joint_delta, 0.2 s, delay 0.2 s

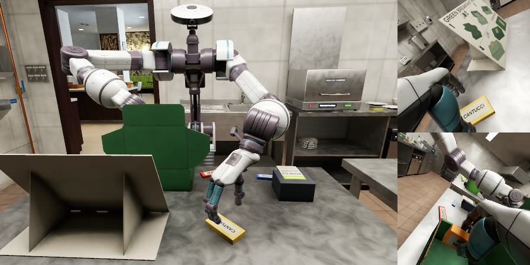R joints 103 47 -118 110 126 -20 -53, 576 -32 130, 4 25 -97, 14 96 25, 26, tips 22 35 153, 30 80 154, 5 81 154. L joints 67 24 -45 60 65 -63 -29, 890 158 81, 0 1 -100, -69 72 1, 82, tips 21 -7 153, 30 -109 155, 6 -109 154. Torso joints 550. Base. Camera 1434 117 453, -96 -6 -27, -6 100 -1

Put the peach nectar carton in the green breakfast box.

R403493537456510514422485t501511497i500494498m500496499 L480488500472498533474498t500498500i500500500m500502500 B500500500
